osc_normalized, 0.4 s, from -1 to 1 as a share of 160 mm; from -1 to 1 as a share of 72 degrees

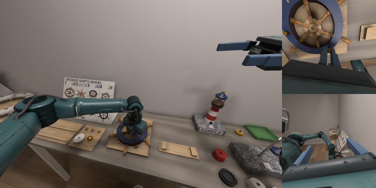R 373 -246 486, 19 98 -7, 97 -18 13, 110. L 435 19 69, 0 0 -100, -59 -81 0, 11. Base. Camera 119 -2 516, 86 -2 -51, -2 -100 0

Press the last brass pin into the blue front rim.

[0.000, 0.000, 0.000, 0.000, 0.000, 0.000, -1.00, 0.000, -0.006, -0.043, 0.000, 0.000, 0.000, 0.99, 0.000, 0.000, 0.000]
